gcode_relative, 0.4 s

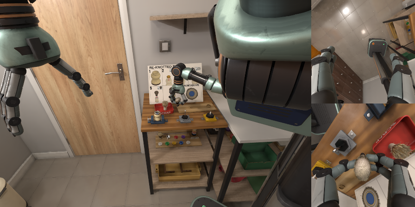R 467 -319 92, 0 0 -100, 99 -11 0, 12, tips 0 -17 127, 12 13 129, -12 12 129. L 411 362 478, 0 0 -100, 0 -100 0, 126, tips 0 75 145, 12 -74 147, -12 -74 147. Base. Camera 84 460 636, 50 -69 -53, -83 -56 -5

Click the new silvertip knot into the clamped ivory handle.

T1 G91 G1 X47.8 Y78.5 Z13.0 A0.0 B0.1 C-0.5 S0.0
T1 M100 (index) 0.0 -2.1 -1.0
T1 M100 (middle) 0.0 -1.3 -0.3
T2 G91 G1 X0.1 Y0.4 Z-0.1
